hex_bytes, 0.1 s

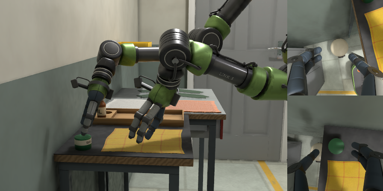R -179 280 987, -34 94 -3, -9 0 100, 82, tips 0 -50 146, 12 49 147, -12 49 147. L -3 256 814, -44 89 -9, 35 26 90, 68, tips 0 43 145, 12 -42 146, -12 -42 146. Base. Camera 1154, 0 19 98, 100 1 0

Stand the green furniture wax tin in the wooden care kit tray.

8038128458008008006138008268038007D58008007C8800800800800800800800751800800800800800800800800800800800800
